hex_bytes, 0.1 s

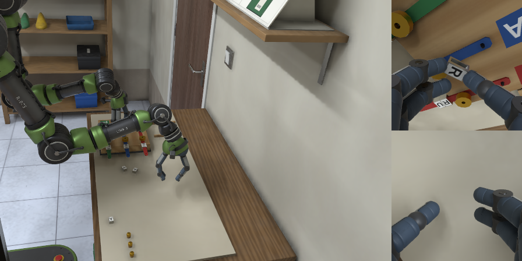R -9 830 1075, -7 98 -19, -100 -7 2, 35, tips 0 -27 146, 12 26 147, -12 25 147. L -238 842 1422, 17 98 -13, 36 6 93, 13, tips 0 15 144, 12 -18 147, -12 -12 145. Base. Camera 957, 5 51 86, 100 -10 0

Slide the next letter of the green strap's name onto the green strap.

800800800800800800B8C8008008008008008008008008007736B384383380A8F5FFA800800800800800800800800800800800800
